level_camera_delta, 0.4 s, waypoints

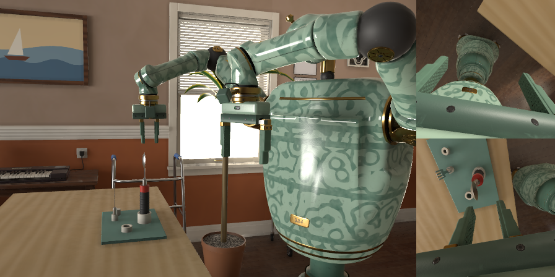R -198 128 1190, 2 100 1, 97 -2 25, 34. L 83 115 784, 0 100 0, -64 0 77, 110. Base. Camera 432, 0 10 99, 100 -2 0

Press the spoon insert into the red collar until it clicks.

R544494484500500499500 L501500500500500500500 B500500500
